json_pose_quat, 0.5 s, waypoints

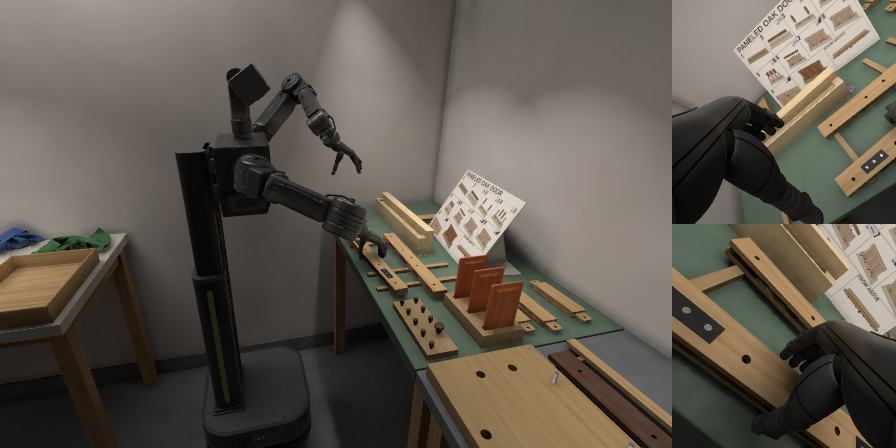R 463 -138 31, 1 0 -100, 100 9 1, 62, tips 13 2 105, 18 77 106, 3 77 105, -10 78 102, -24 79 90. L 411 17 306, 0 0 -100, -100 0 0, 81, tips 13 10 103, 18 -89 104, 3 -90 105, -11 -90 102, -24 -88 86. Base. Camera 74 -1211 640, 22 89 -39, 97 -24 0
{"right": {"position": [0.463, -0.138, 0.031], "rotation": [0.001, 0.674, 0.739, 0.003], "gripper": 0.062, "thumb": [0.013, 0.002, 0.105], "index": [0.018, 0.077, 0.106], "middle": [0.003, 0.077, 0.105], "ring": [-0.010, 0.078, 0.102], "little": [-0.024, 0.079, 0.090]}, "left": {"position": [0.411, 0.017, 0.306], "rotation": [0.000, 0.708, -0.707, -0.001], "gripper": 0.081, "thumb": [0.013, 0.010, 0.103], "index": [0.018, -0.089, 0.104], "middle": [0.003, -0.090, 0.105], "ring": [-0.011, -0.090, 0.102], "little": [-0.024, -0.088, 0.086]}, "base": [0.000, 0.000, 0.000]}

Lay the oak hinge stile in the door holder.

{"right": {"position": [0.462, -0.138, 0.030], "gripper": 0.053, "thumb": [0.013, 0.006, 0.105], "index": [0.018, 0.073, 0.106], "middle": [0.003, 0.070, 0.105], "ring": [-0.010, 0.071, 0.102], "little": [-0.023, 0.074, 0.092]}, "left": {"rotation": [0.000, 0.708, -0.706, -0.002]}}
